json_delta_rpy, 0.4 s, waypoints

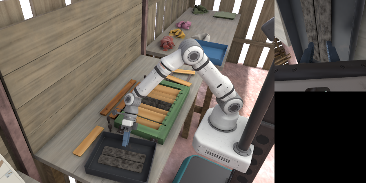R 443 452 862, -19 61 -77, 22 -74 -64, 30. Base. Camera 13 1078 1733, 41 -70 -58, -86 -52 2

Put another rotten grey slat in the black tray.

{"arm": {"position": {"x": 6.4, "y": -70.1, "z": 41.6}, "rotation": {"roll": 0.5, "pitch": 0.0, "yaw": -1.8}, "grip": 0.17}}
